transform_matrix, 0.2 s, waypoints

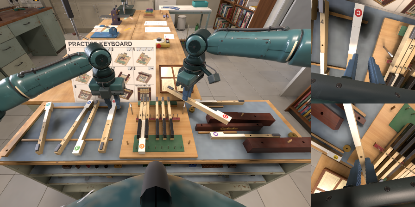R 506 -123 138, 2 -1 -100, -74 67 -2, 11. L 487 169 105, 1 0 -100, 1 -100 0, 24. Base. Head 0 45. Camera 111 0 488, 71 0 -70, 0 -100 0
right matrix: -0.674 -0.739 0.017 0.506 -0.739 0.674 -0.007 -0.123 -0.006 -0.017 -1.000 0.138; gripper: 0.011
left matrix: 1.000 0.010 0.006 0.487 0.010 -1.000 -0.004 0.169 0.006 0.004 -1.000 0.105; gripper: 0.024
base: 0.000 0.000 0.000
head: 0.001 0.780

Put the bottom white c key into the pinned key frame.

right matrix: -0.966 -0.257 0.031 0.493 -0.257 0.966 0.002 -0.007 -0.030 -0.007 -1.000 0.136; gripper: 0.000
left matrix: 1.000 0.010 0.016 0.488 0.010 -1.000 -0.003 0.263 0.016 0.003 -1.000 0.089
head: 0.002 0.780
